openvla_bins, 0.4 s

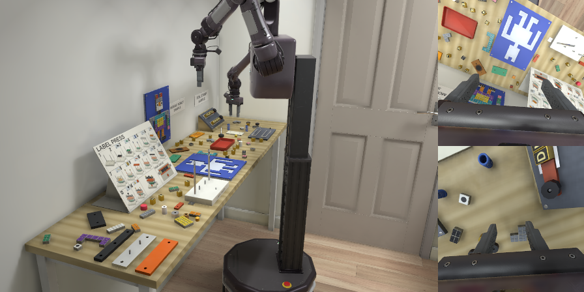R 104 -214 2644, -1 94 33, -79 -21 58, 50. L -89 -306 1865, -1 94 34, -3 34 -94, 110. Base. Camera 766, 1 -94 -34

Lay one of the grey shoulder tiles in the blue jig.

146 132 177 128 128 128 116 128 128 128 128 128 128 255 128 128 128
